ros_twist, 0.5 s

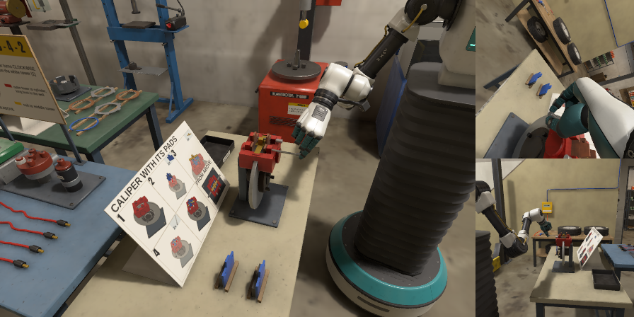R 485 -370 1017, 20 -31 -93, 97 19 14, 1, tips 15 35 124, 16 58 126, 6 44 65, -10 42 57, -22 41 52. Base. Camera 1124 -196 1490, -68 -42 -60, -50 87 -4

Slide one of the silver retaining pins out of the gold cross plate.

twist: {linear: {x: 0.000, y: 0.000, z: 0.000}, angular: {x: 0.00, y: 0.00, z: 0.00}}
gripper: {position: 0.010}
thumb: {thumb_x: -0.001, thumb_y: -0.019, thumb_z: 0.001}
index: {index_x: -0.003, index_y: 0.020, index_z: 0.001}
middle: {middle_x: 0.000, middle_y: -0.002, middle_z: 0.009}
ring: {ring_x: 0.000, ring_y: -0.001, ring_z: 0.007}
little: {little_x: 0.000, little_y: -0.004, little_z: 0.005}
cmd_vel: {linear: {x: 0.000, y: 0.000}, angular: {z: 0.000}}
